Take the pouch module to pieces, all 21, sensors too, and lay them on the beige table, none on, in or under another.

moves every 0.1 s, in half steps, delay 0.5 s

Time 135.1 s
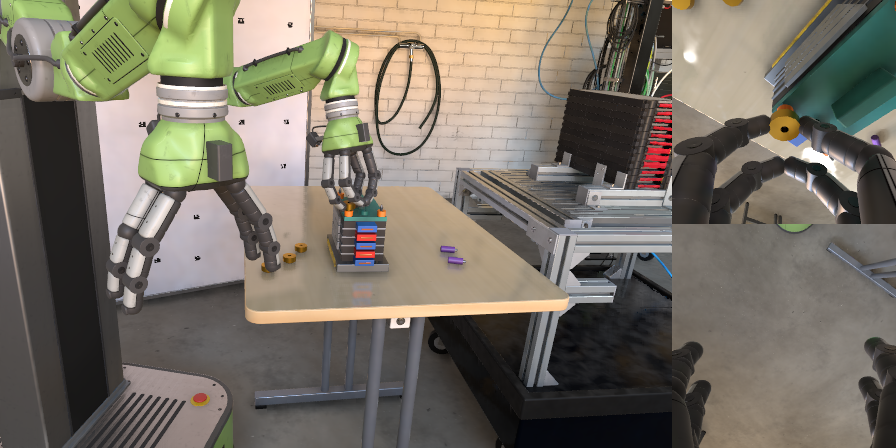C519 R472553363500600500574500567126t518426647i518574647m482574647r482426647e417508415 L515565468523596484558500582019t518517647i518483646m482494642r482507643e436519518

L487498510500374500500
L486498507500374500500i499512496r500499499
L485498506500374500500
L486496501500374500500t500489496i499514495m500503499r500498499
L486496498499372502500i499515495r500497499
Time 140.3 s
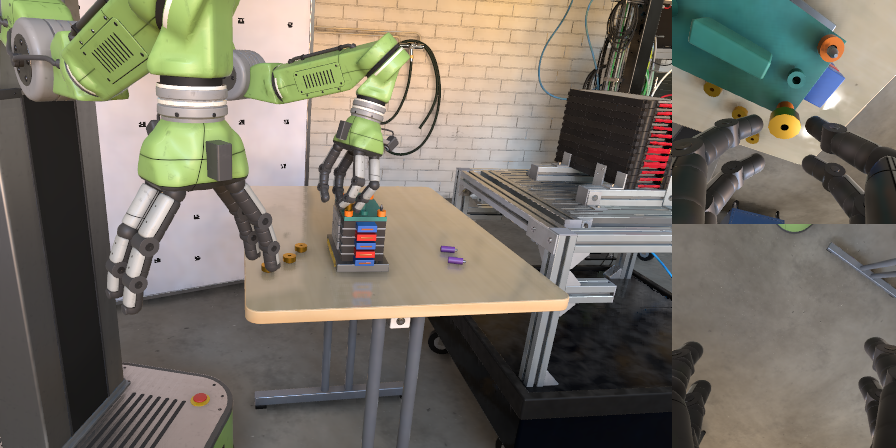C519 R471553363500600500574500567126t518426647i518574647m482574647r482426647e417508415 L508564468477596483559500419034t518525647i518475646m482476646r482524646e454515512

L499500502500492500500t500496498i500508497m500505498r500494498
L503500500500450500500t500492497i500515495m500510496r500490496
L505498497500404500500t500489496i500518493m500513494r500486494
L508498496500380500500i500517494m500510496
L510498498500374500500t500489496m500506498
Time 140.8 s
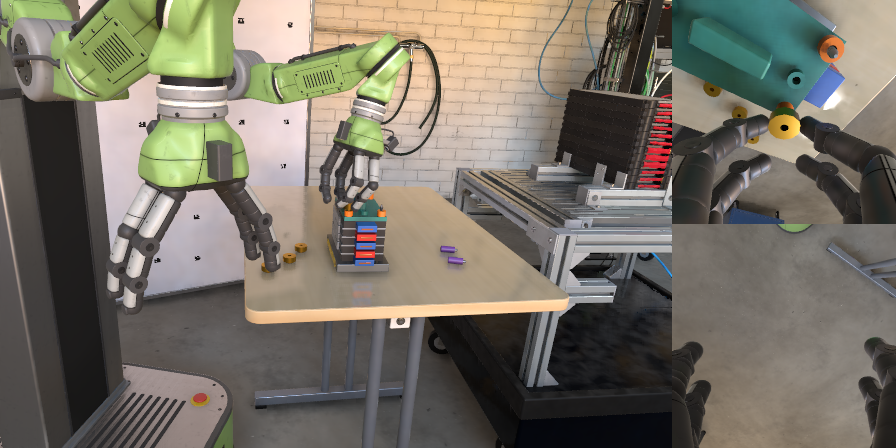C519 R472553363500600500574500567126t518426647i518574647m482574647r482426647e417508415 L509564468477596483559500419022t518519647i518481647m482483646r482518646e454515512

L512498502500374500500t500488496r500496499
L510498503500374500500
L510498506501374498500
L508498509501374498500
L505498512500374500500
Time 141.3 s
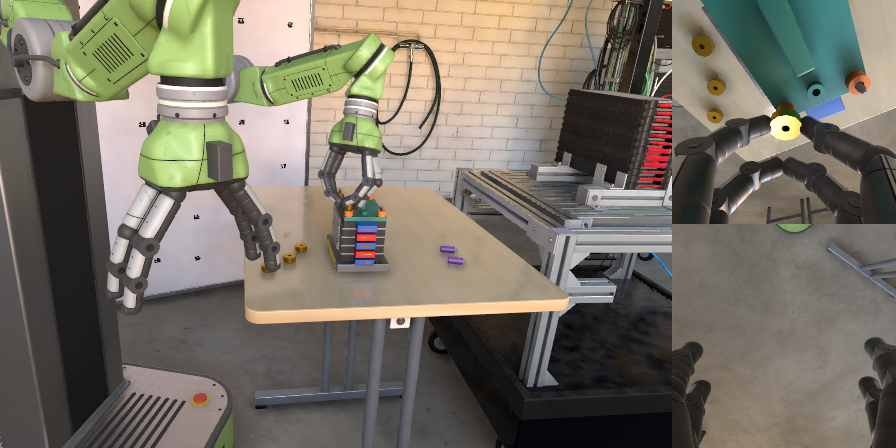C519 R472553363500600500574500567126t518426647i518574647m482574647r482426647e417508415 L511564467492596473596500473019t518518646i518483646m482493642r482506642e448518515

L504500514500374500500
L501500514500374500500
L497498516501374498500
L494498516502374501500
L491500514502374501500
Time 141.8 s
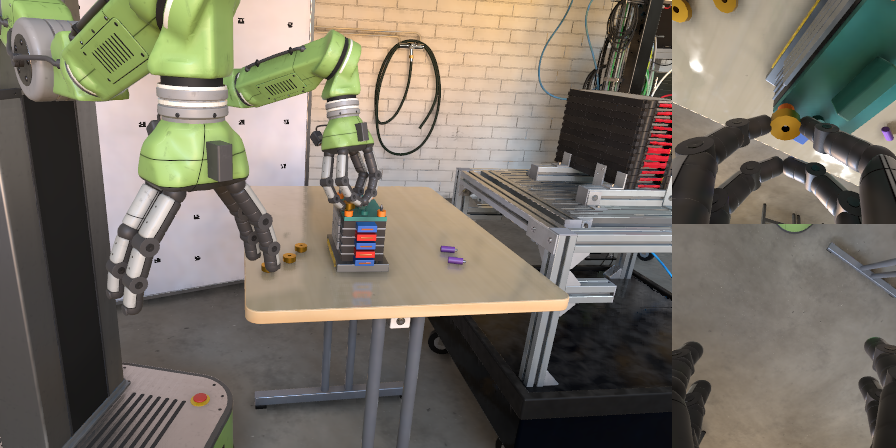C519 R472553363500600500574500567126t518426647i518574647m482574647r482426647e417508415 L515564468521596482566500575019t518518647i518483646m482493642r482506642e437520518

L490500512502374501500
L487498510502374501500
L485498508502374501500
L485498506500374500500
L485498503500374500500
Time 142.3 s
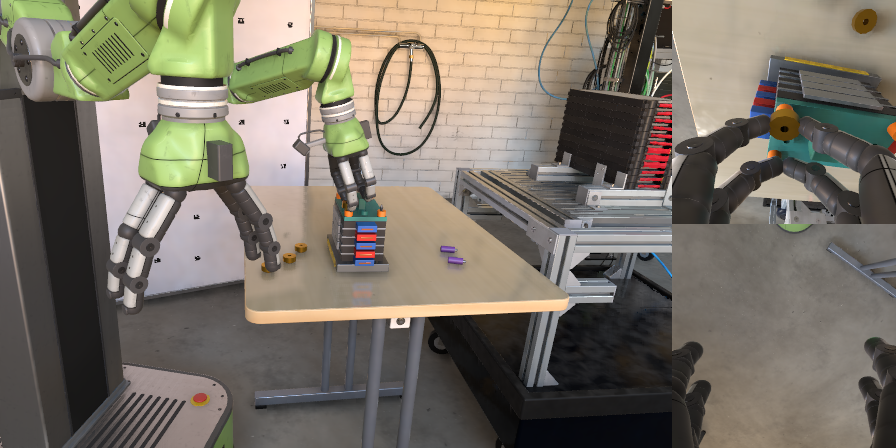C519 R472553363500600500574500567126t518426647i518574647m482574647r482426647e417508415 L516564472526596511461500592019t518518646i518483647m482493642r482506642e438516513

L484496500499374502500
L484496497499372502500
L487494494500374500500
L489492491500374500500
L491490492500382500500
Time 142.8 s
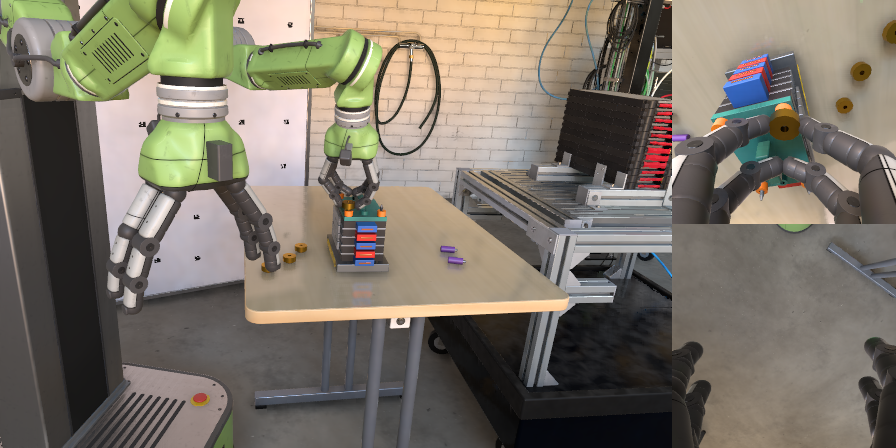C519 R472553363500600500574500567126t518426647i518574647m482574647r482426647e417508415 L512564474502596528400500506019t518518646i518483647m482493642r482506642e448505504

L494492495500424500500
L496494499500470500500
L499498502
hold
L500498503
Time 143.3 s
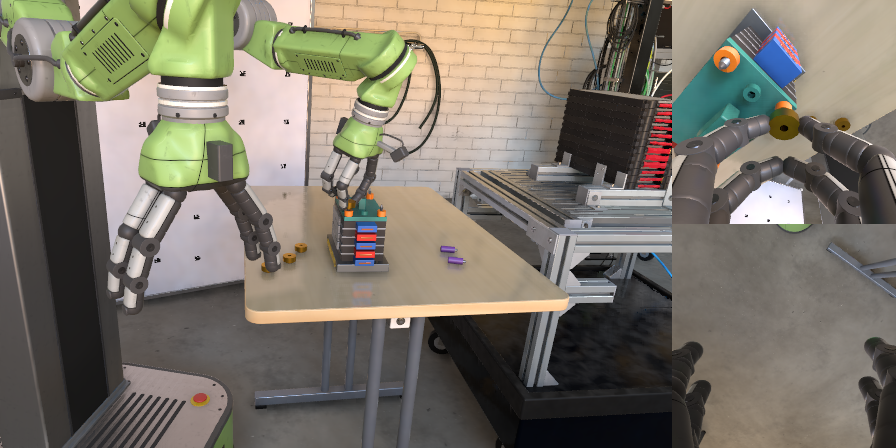C519 R472553363500600500574500567126t518426647i518574647m482574647r482426647e417508415 L508564472475596514451500413019t518517646i518482647m482493642r482506642e458491503

L499492502
L496484502500504500500
L484474497500528500500
L472468490500556500500
L460482482500584500500
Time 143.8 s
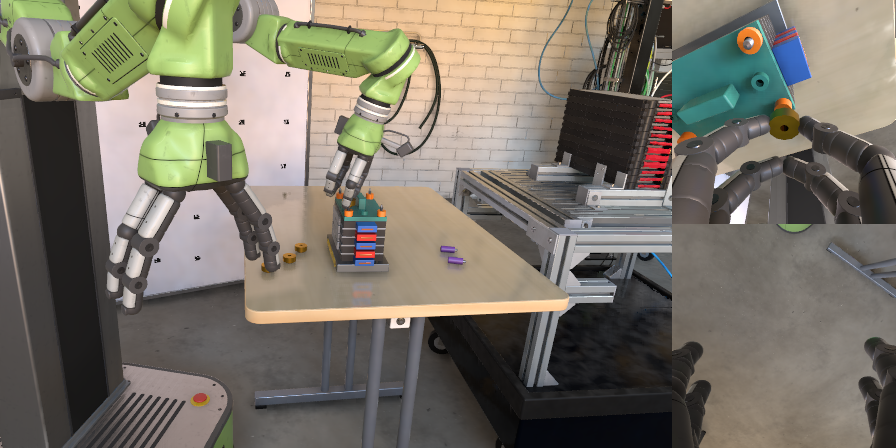C519 R472553363500600500574500567126t518426647i518574647m482574647r482426647e417508415 L508563471473596508473500404019t518517646i518482647m482493642r482506642e459488505

L456502481500604500500
L460522482500612500500
L469528484500614500500
L476530485499614502500
L479532485499614502500
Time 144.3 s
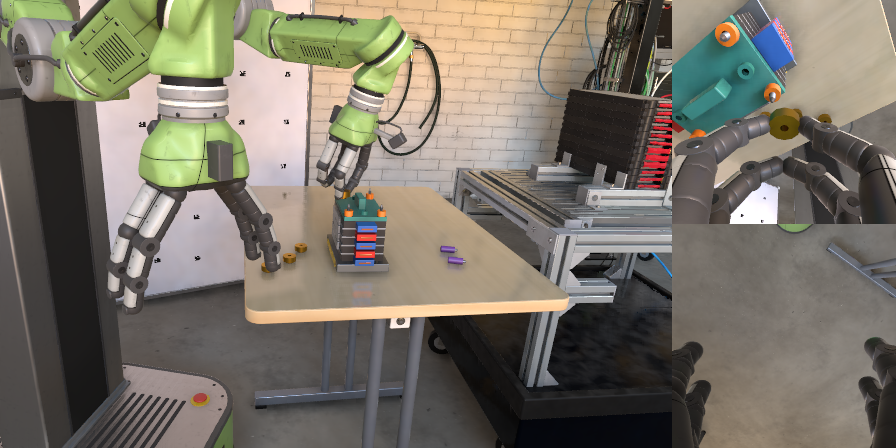C519 R472553363500600500574500567126t518426647i518574647m482574647r482426647e417508415 L505558470476596515448500414019t518517646i518482647m482493642r482506642e457487504

L480532483500614500500
L479532482500616500500
L478532479500616500500
L478532476500614500500
L477534475498614499500
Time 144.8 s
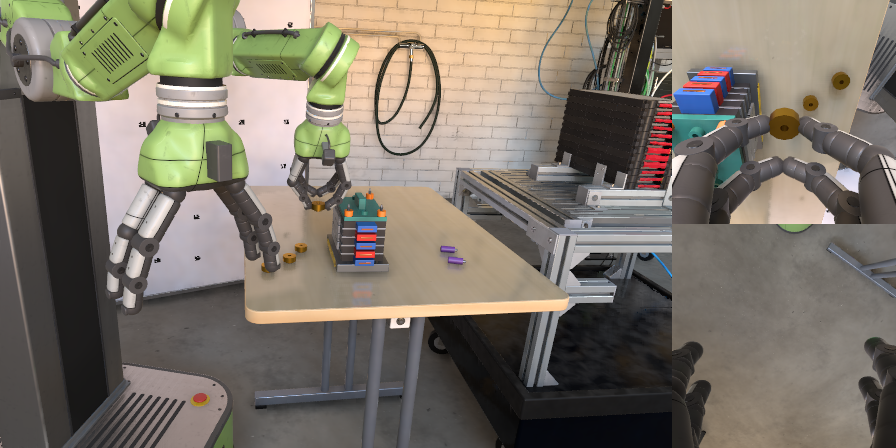C519 R472553363500600500574500567126t518426647i518574647m482574647r482426647e417508415 L497564465499596528400500497019t518517646i518482647m482493642r482506642e444496502

L475536474497616500500
L474540475500616500500
L472542474500616500500
L472550477500616500500
L473558480497610500500
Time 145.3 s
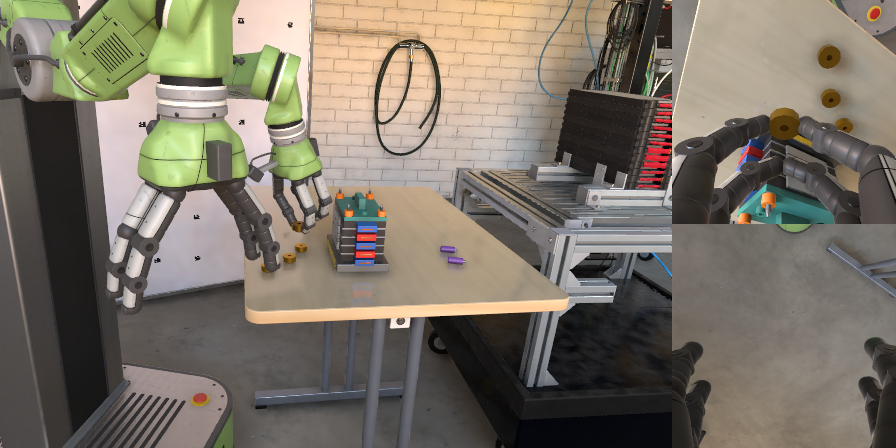C519 R471553363500600500574500567126t518426647i518574647m482574647r482426647e417508415 L493572459523596516445499583019t518517646i518482647m482493642r482506642e432509509

L480558486497590500500
L486552491497564500500
L493536496500534500500
L497520500500512500500
L499506502
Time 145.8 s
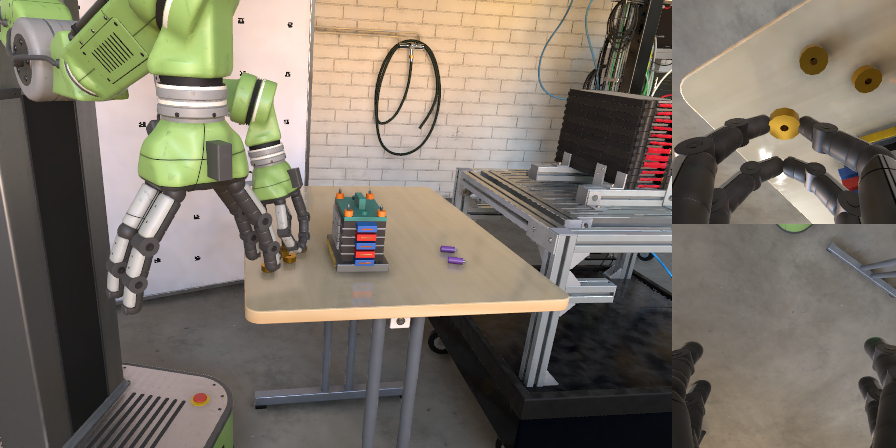C519 R472553363500600500574500567126t518426647i518574647m482574647r482426647e417508415 L486584452526596489542499591019t518517646i518482647m482493642r482506642e424517519

hold
hold
hold
L499500502t500494498i500509497m500502499r500498499
Lt500499500i500501500m500501500r500499500
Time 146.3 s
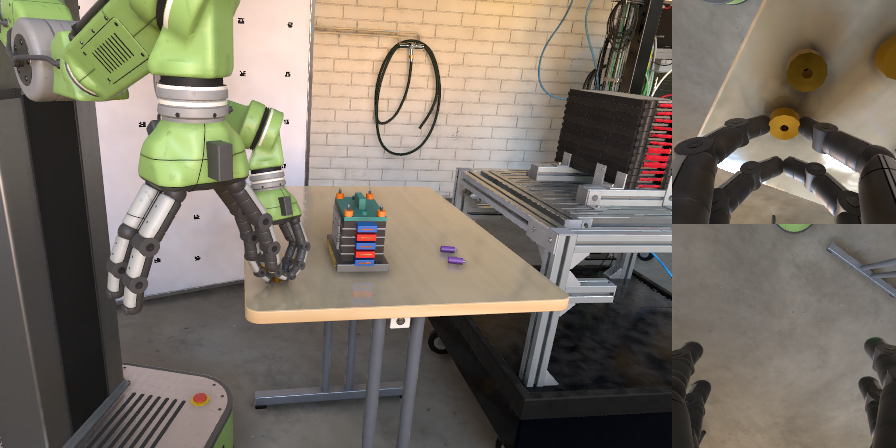C519 R472553363500600500574500567126t518426647i518574647m482574647r482426647e417508415 L484594449519596480574499568019t518517646i518482647m482493642r482506642e423521521

Lt500501500i500499500m500499500r500501500
L499498502t500501500i500498500m500498500r500502500
L499490502t500502500i500498500m500497500r500503500
L500478503t500502500i500497500m500497500r500503500
L505450509498494499500t500507500i500494500m500488502r500512502
L515424520498486499500t500505500m500487503r500514503
L530406539498474499500m500488503r500513503
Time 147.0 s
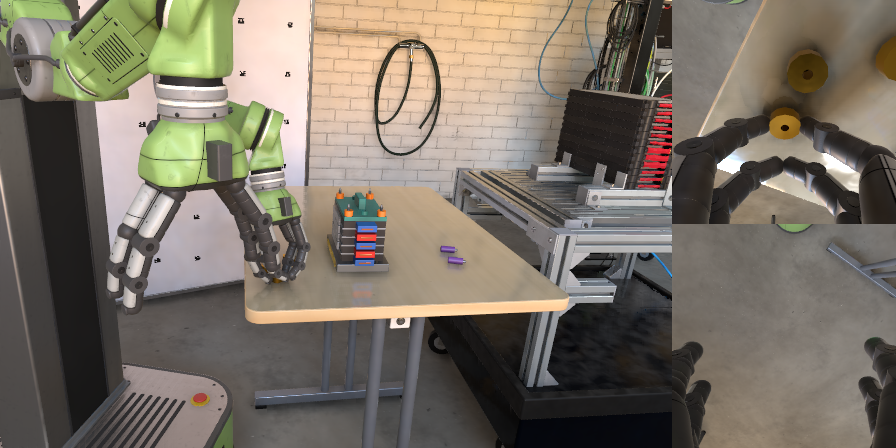C519 R472553363500600500574500567126t518426647i518574647m482574647r482426647e417508415 L484594449519596480574500568021t518519647i518482647m482493643r482507643e423521521

L547398555498464499500m500493502r500508502
L556396568500456497500m500496501
L559398570500452497500r500502501
L560402574500448497500
L565408578500446497500m500499500r500501500
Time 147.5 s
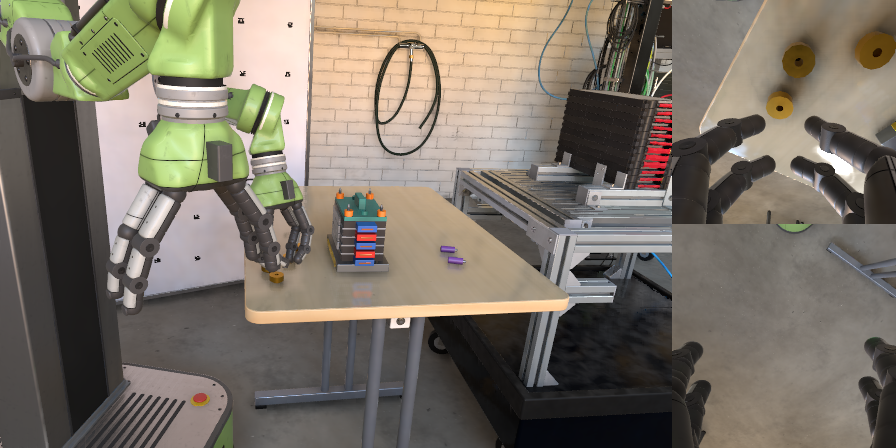C519 R472553363500600500574500567126t518426647i518574647m482574647r482426647e417508415 L485585451521596480570500571033t518525647i518476647m482483644r482517644e422519522

L571426586501446496500
L578448594501448496500
L583474603503450497500
L583492603503456497500
L575500591503466497500
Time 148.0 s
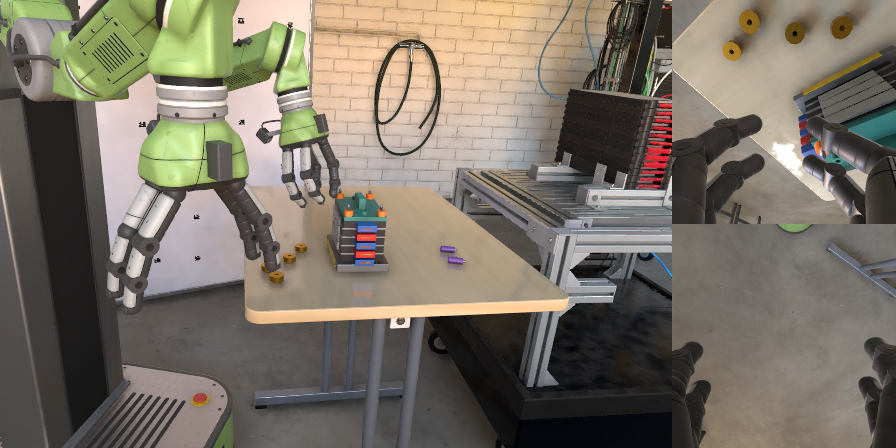C519 R472553363500600500574500567126t518426647i518574647m482574647r482426647e417508415 L499559467529595487540501592035t518526647i518474647m482476646r482525647e423512524

L557502572500478497500
L532502543500488497500
L511500517
hold
hold
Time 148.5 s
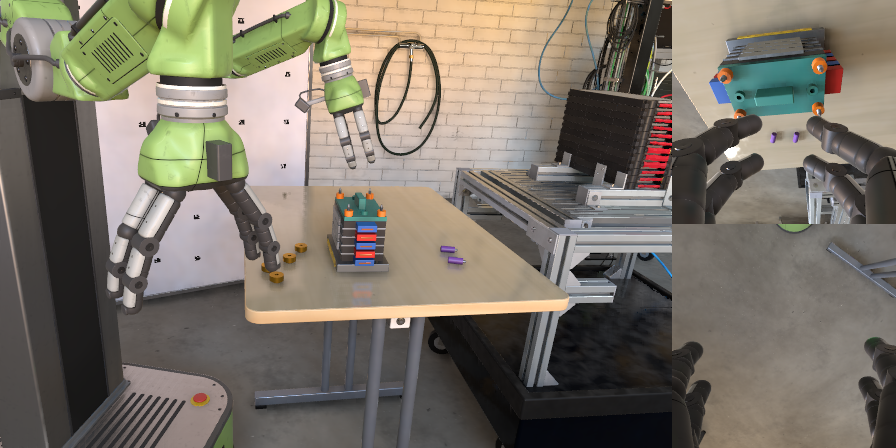C519 R472553363500600500574500567126t518426647i518574647m482574647r482426647e417508415 L519548491534594501497500600035t518526647i518474647m482475646r482525646e430508523

R499500502
R499508502e501510498 L499510502e501514498
R499524502e501526498 L499526502e501530498
R499540502e501542498 L497542503e501544498
R499546502e501548498 L499546502e501546498
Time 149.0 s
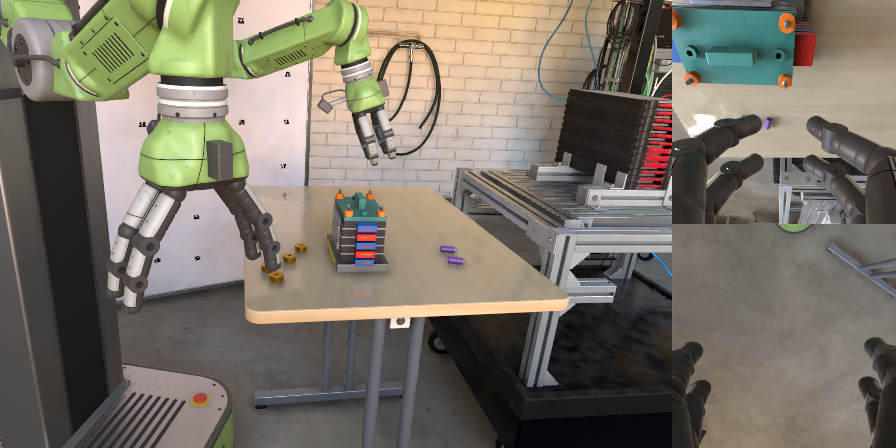C519 R472553363500600500574500567126t518426647i518574647m482574647r482426647e417508415 L527548501535594504487500599035t518526647i518474647m482475646r482525646e434508523

R499542502e501544498 L499542502e501544498
R499528502e501530498 L499528502e501532498
hold
hold
hold
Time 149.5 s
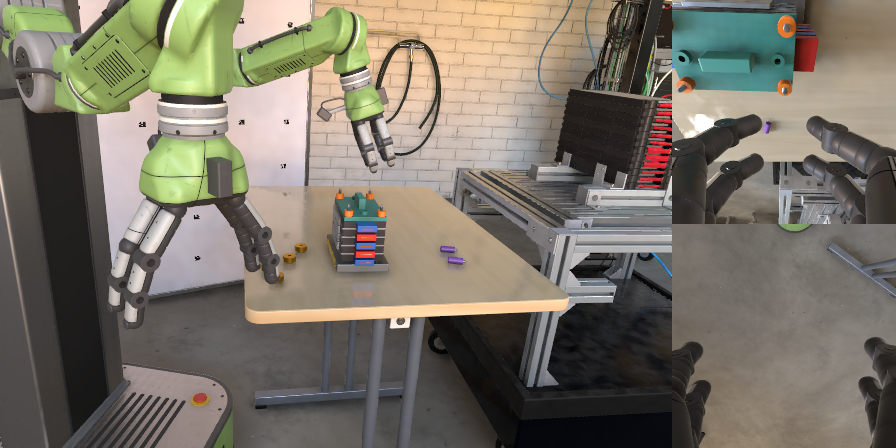C519 R471558363500600500574500567126t518426647i518574647m482574647r482426647e417513415 L527553501535594505487500599035t518526647i518474647m482475646r482525646e434513523

hold
hold
L500520500t500495499i500505499m500503500r500497500
L501540498t500496499
L501542498t500493498i500510497m500508498r500491498
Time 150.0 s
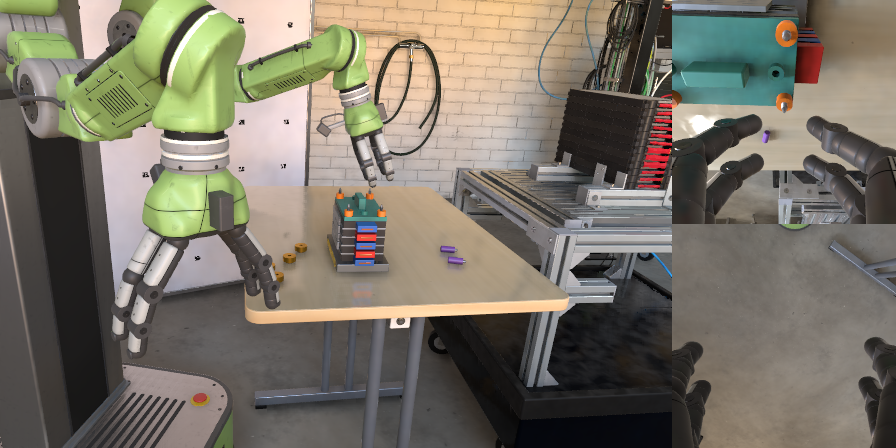C519 R472564363500600500574500567126t518426647i518574647m482574647r482426647e417519415 L527559501535594505487500599035t518526647i518474647m482475646r482525646e434519523

L500530500t500499500i500502500m500502500r500498500
L499516502t500497499i500504499m500504499r500496499
Lt500501501i500497501m500499501r500502501
Lt500501501i500497502m500499501
Li500496502
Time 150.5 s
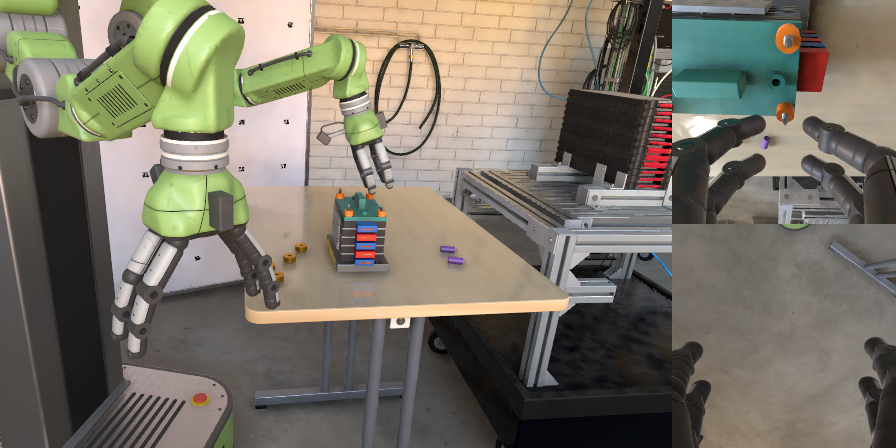C519 R472564363500600500574500567126t518426647i518574647m482574647r482426647e417519415 L527565501534594505487500599028t518522646i518478646m482477646r482523646e434521523

Lt500498500i500499502m500501500r500498500
Lt500495500i500505501m500507500r500492500
Lt500495500i500502501r500490500
Lt500495500i500503501m500504500r500496500
Lt500499500i500504500m500505500r500496500
Lt500500499
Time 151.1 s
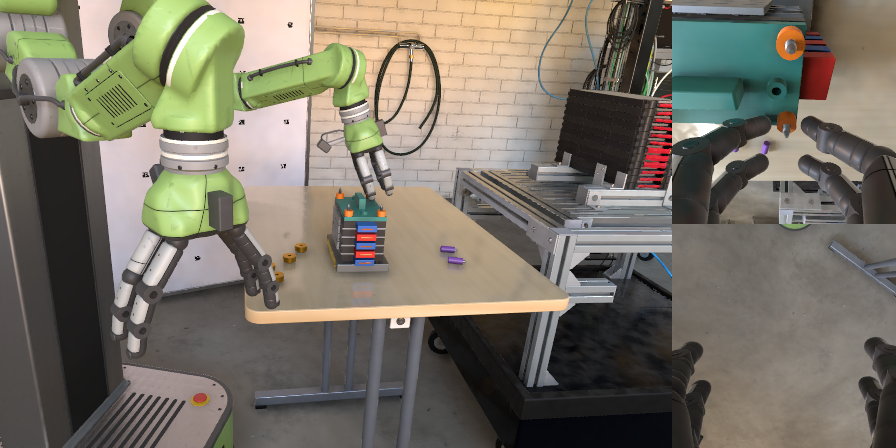C519 R472564363500600500574500567126t518426647i518574647m482574647r482426647e417519415 L527567500535594504487500599023t518521647i518482645m482479646r482521646e434522523

Li500504500
Lt500497499i500502500m500502499r500498499
Lt500493498i500507498m500507497r500493497
Lt500489496i500512495m500512494r500488494
Lt500489496i500513495m500512495r500488495
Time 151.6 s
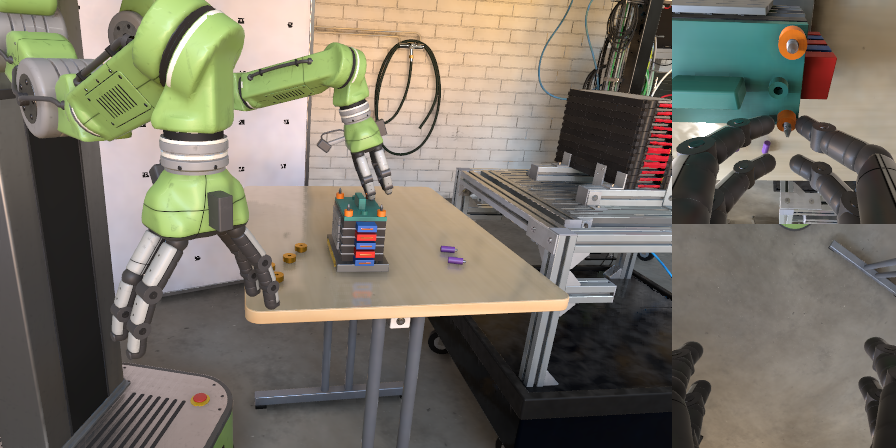C519 R472564363500600500574500567126t518426647i518574647m482574647r482426647e417519415 L528567500535594504487500599015t518516647i518485646m482486647r482513646e434522523

hold
hold
L497498503
L497490503
L497474503t500492497i500510496m500505497r500494497
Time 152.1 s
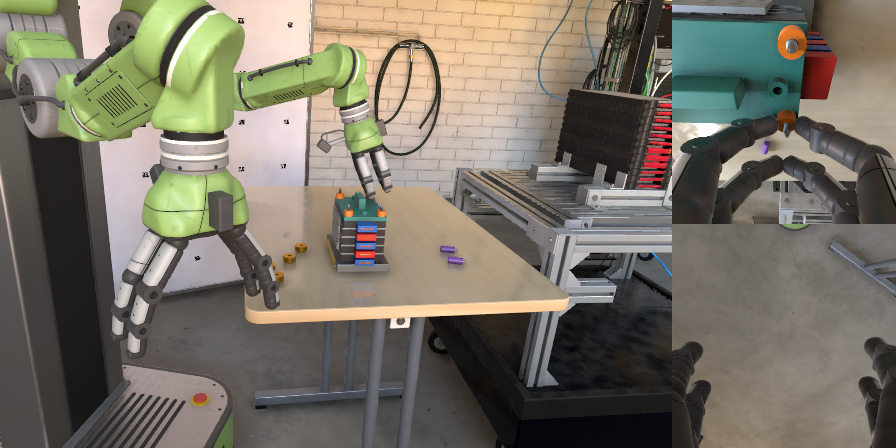C519 R472564363500600500574500567126t518426647i518574647m482574647r482426647e417519415 L528567500535594504487500599011t518514646i518488645m482494644r482506644e434522523

L497458497t500496499i500506498m500501500r500499500
L488446474t500497499i500504498m500499500r500501500
L478444445t500496499
L466460409i500505498m500501499r500499499
L459484384500498500500t500494498i500507498m500503499r500497499
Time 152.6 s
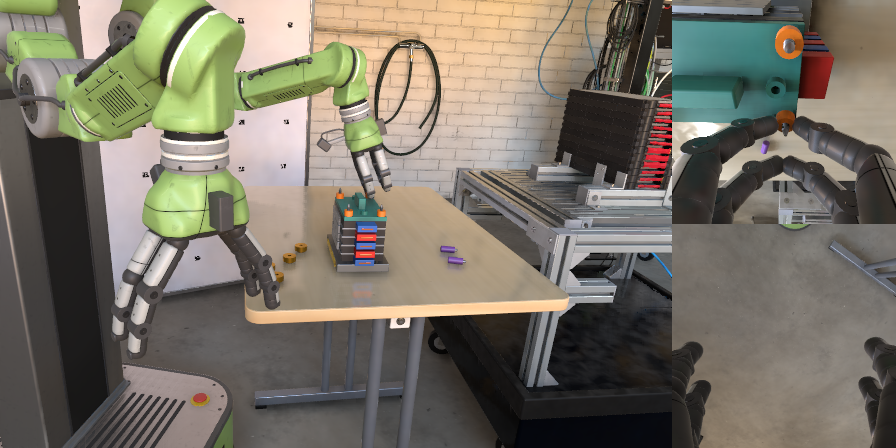C519 R472564363500600500574500567126t518426647i518574647m482574647r482426647e417519415 L527566501535594505487500599010t518514646i518488646m482494644r482506644e434522523

L452498371t500495498i500506498m500502499r500498499
L450508370500498500500i500507498m500503499r500497499
L452530379499498502500t500494498i500509497m500504499r500496499
L456558390499498502500t500493497i500510496m500506498r500494498
L463590407499498502500t500492497i500512496m500507497r500493497
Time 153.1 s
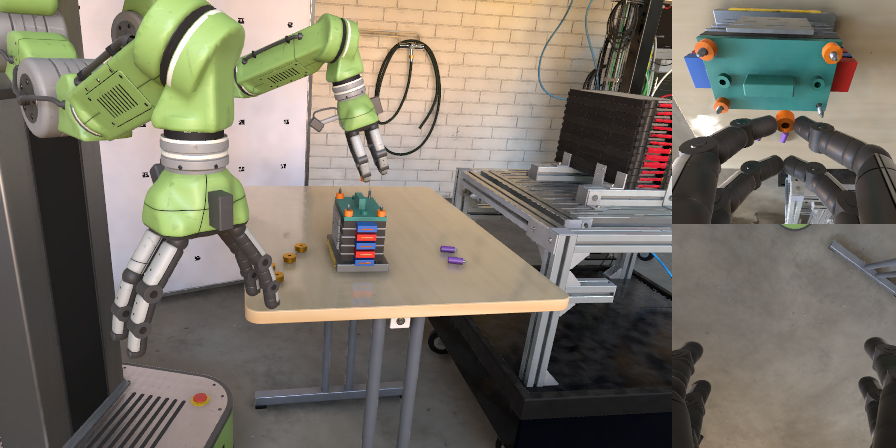C519 R472564363500600500574500567126t518426647i518574647m482574647r482426647e417519415 L523555487535594505486500599011t518514646i518487645m482493644r482507644e435517520

L472610424t500490496i500513495m500508496r500492496
L476620438497498500500
L478616448i500513495m500509496r500491496
L484594466t500490496
L492566485
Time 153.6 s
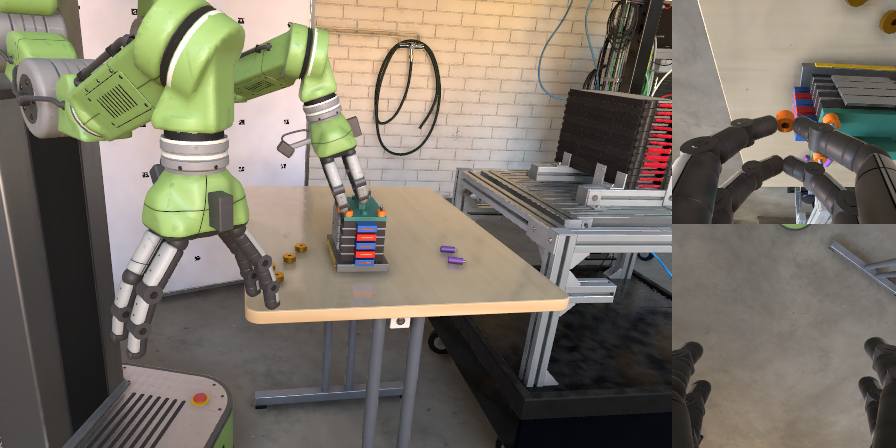C519 R472564363500600500574500567126t518426647i518574647m482574647r482426647e417519415 L511563456535594507484499599011t518514646i518487646m482493644r482506644e437515508

L497538500
L499520504
L499508504t500493498i500509497m500504499r500496499
Lt500496499i500505498m500501500r500499500
Lt500495498i500507497m500502499r500498499
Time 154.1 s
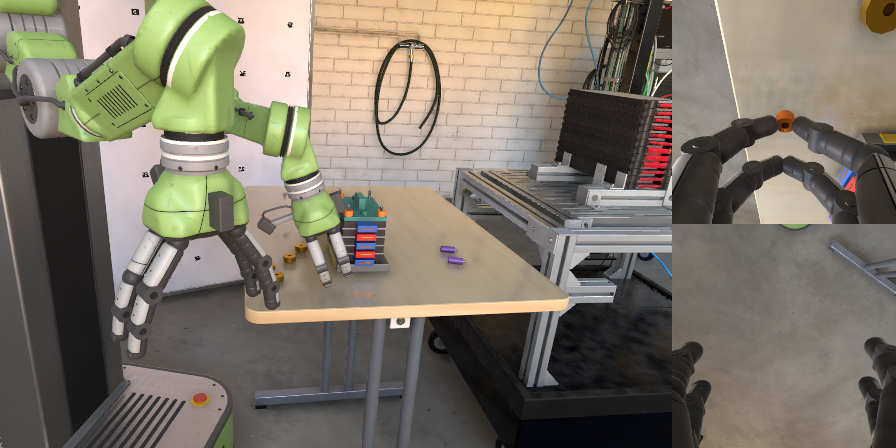C519 R472564363500600500574500567126t518426647i518574647m482574647r482426647e417519415 L507590442534594507482499598010t518513646i518488646m482494644r482506644e439521499

L500504503t500494498i500509497m500504498r500496498
L499498502t501493497i500511496m500506497r500494497
hold
hold
hold
L500502503i500509497m500505498r500495498
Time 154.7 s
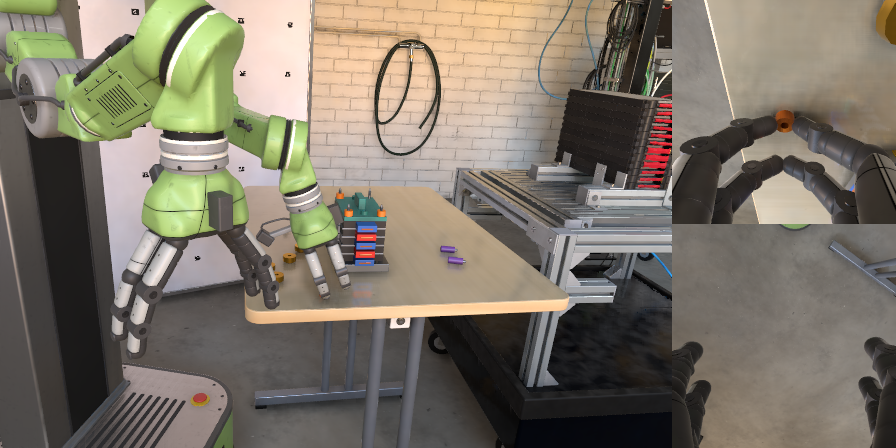C519 R472564363500600500574500567126t518426647i518574647m482574647r482426647e417519415 L506594442535594506483500599011t518514646i518487646m482493645r482506645e439522499

L500504503t500497499i500504499m500502499r500498499
Lt500501500i500499500m500499500r500501500
Lt500502500
L500494503t500502500i500498500m500498500r500502500
L499480504t500503500i500498500m500498500r500502500
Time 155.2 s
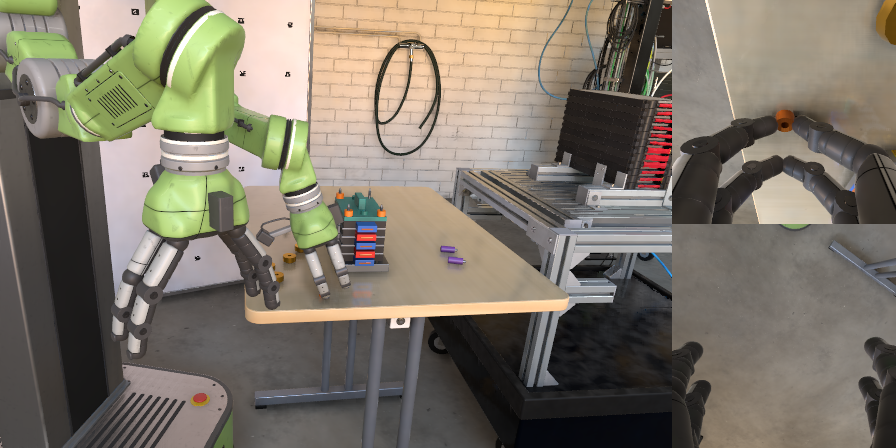C519 R472564363500600500574500567126t518426647i518574647m482574647r482426647e417519415 L506594441534594506483500599010t519514646i518487646m482493644r482506644e439522499

L505450509t500505500i500495500m500495500r500505500
L511422517t500505500i500494500m500490501r500510501
L524400533500502500500m500490502r500511502
L535392548m500492502
L546392560500502500500r500505501
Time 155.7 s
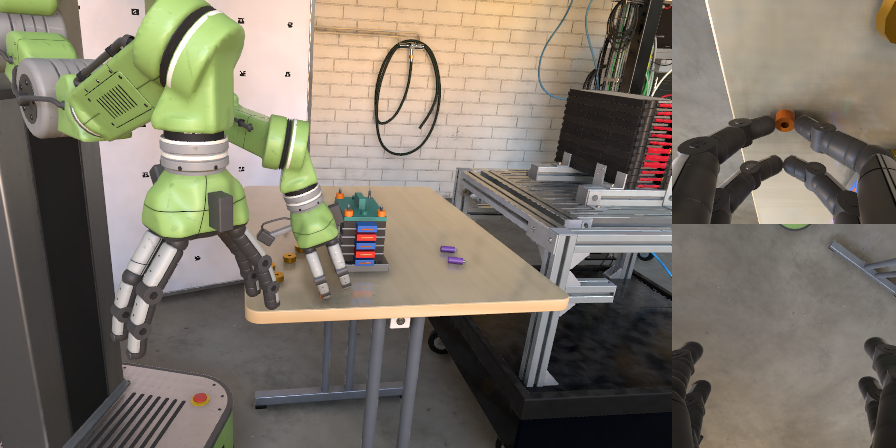C519 R472564363500600500574500567126t518426647i518574647m482574647r482426647e417519415 L507593442534594506483500599015t519516646i518485646m482492644r482508644e439522499

L554400569503504500500
L564428582
L571458593502502501500m500499500
L566488589500502500500
L555504572
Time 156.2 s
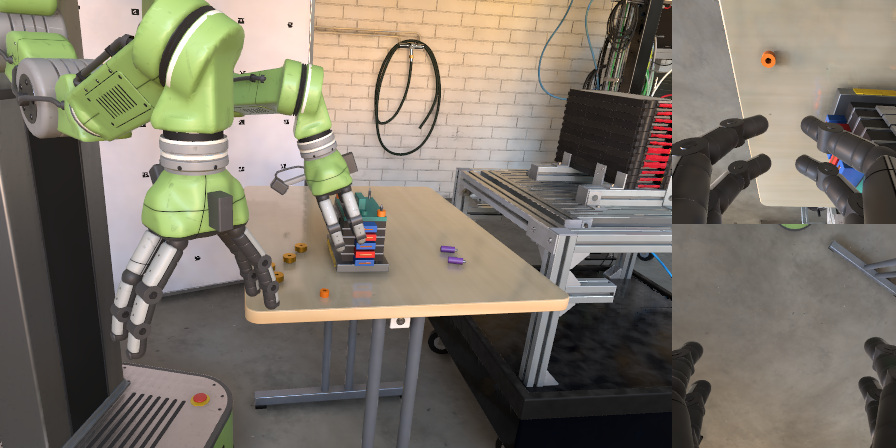C519 R471564363500600500574500567126t518426647i518574647m482574647r482426647e417519415 L512571449535594505484501599026t519521646i518479646m482481646r482519646e439518503

L531508541
L510502516
hold
hold
hold
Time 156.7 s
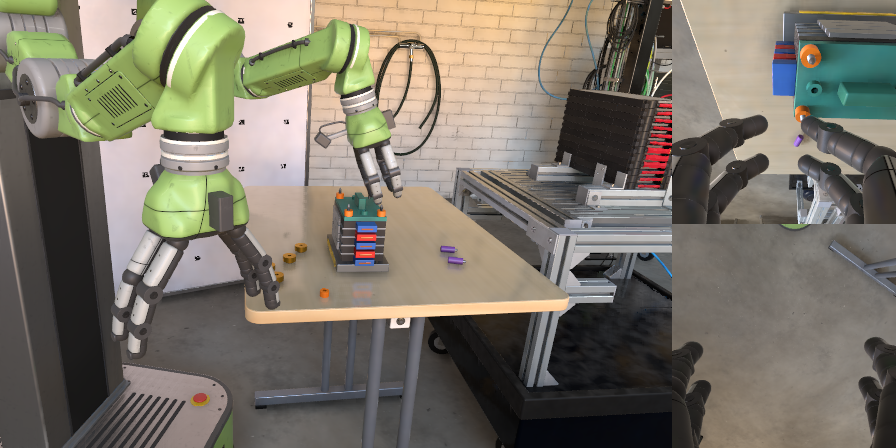C519 R472564363500600500574500567126t518426647i518574647m482574647r482426647e417519415 L528559470535594504487500599026t519521646i518479646m482479646r482520646e444514509

hold
L499518502
L499536502
L499540502
L499530502
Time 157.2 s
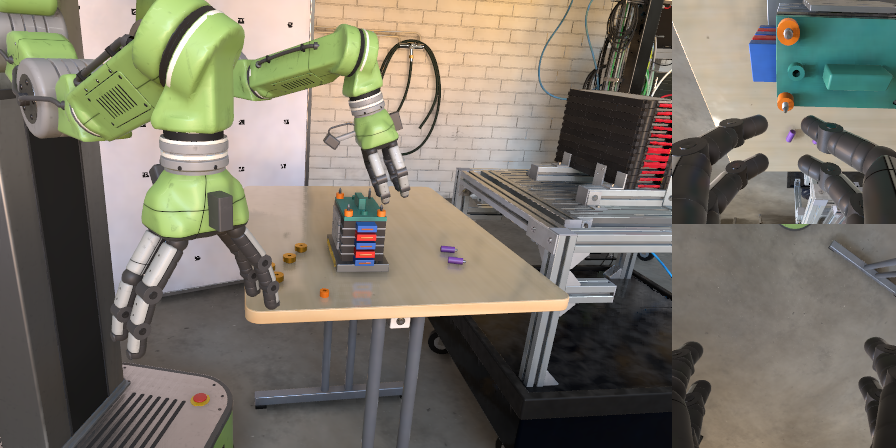C519 R471564363500600500574500567126t518426647i518574647m482574647r482426647e417519415 L531560473535594505487500599026t519521646i518479646m482479646r482520646e445515511

L499516502
hold
Lt500501501
hold
Lt500499501i500502500m500502500r500498500
